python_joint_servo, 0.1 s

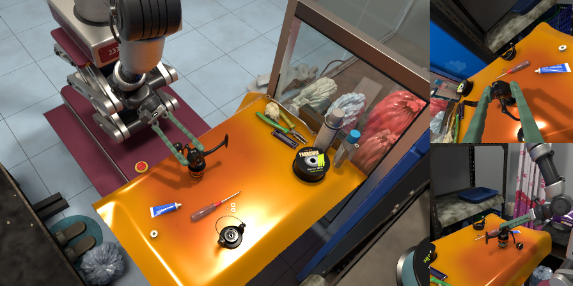R joints 12 74 -7 139 -26 -88 23, 474 -29 113, 80 20 -57, -9 -89 -44, 41. Torso joints 27. Camera 898 -342 909, -42 40 -82, 64 77 4
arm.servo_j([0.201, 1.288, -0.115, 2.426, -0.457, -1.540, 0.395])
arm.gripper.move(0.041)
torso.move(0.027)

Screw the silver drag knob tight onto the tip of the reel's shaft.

arm.servo_j([0.190, 1.304, -0.016, 2.459, -0.249, -1.585, 0.421])
arm.gripper.move(0.032)
